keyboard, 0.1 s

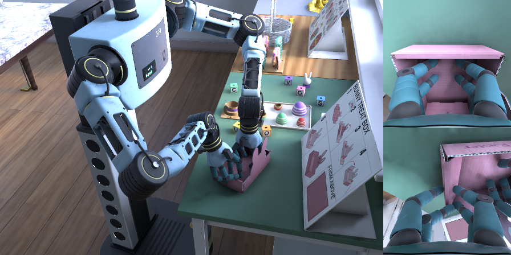R 69 860 864, 39 91 -11, 60 -15 79, 15, tips 19 -14 130, 19 18 130, -19 21 134, -19 7 122. L 136 892 980, 0 100 0, 79 0 -61, 32, tips 18 23 131, 19 -25 131, -19 -25 131, -19 23 131. Base. Camera 1648, -4 60 80, 100 7 0

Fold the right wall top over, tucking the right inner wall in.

R> a1 r2 w1 k1 l3 x3 ring 0 1 -1 L> z7 middle 0 1 1
